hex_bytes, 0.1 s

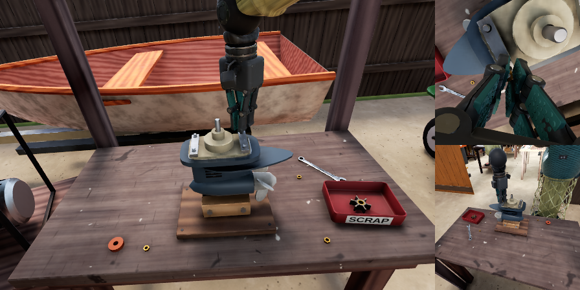R 38 280 506, 0 100 0, -76 0 66, 8. Base. Camera 553, -4 56 83, 100 7 0

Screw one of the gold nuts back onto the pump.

805802816800800800FEF800800800
